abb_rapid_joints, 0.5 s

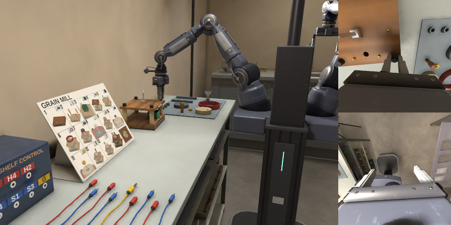R joints -7 9 16 84 -21 95 23, 403 -189 399, 0 0 -100, 0 -100 0, 110. L joints 59 24 -49 89 26 57 -28, 30 660 139, 0 0 -100, 100 -9 0, 19. Torso joints 590. Base. Camera -1413 76 474, 90 33 -27, 35 -94 0
T_ROB_R: MoveAbsJ [-7.3,9.4,15.5,83.9,-20.9,94.9,22.6], vmax, fine, tool0;
T_ROB_R: g_MoveTo 110.0;
T_ROB_L: MoveAbsJ [58.8,23.7,-48.8,88.7,26.1,57.0,-28.1], vmax, fine, tool0;
T_ROB_L: g_MoveTo 18.6;
Set_torso [589.7];
Set_base [0.0,0.0,0.0];

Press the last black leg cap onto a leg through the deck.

T_ROB_L: MoveAbsJ [59.2,24.3,-48.3,89.1,26.7,56.1,-28.5], vmax, fine, tool0;
T_ROB_L: g_MoveTo 9.0;
Set_base [0.1,0.0,0.0];
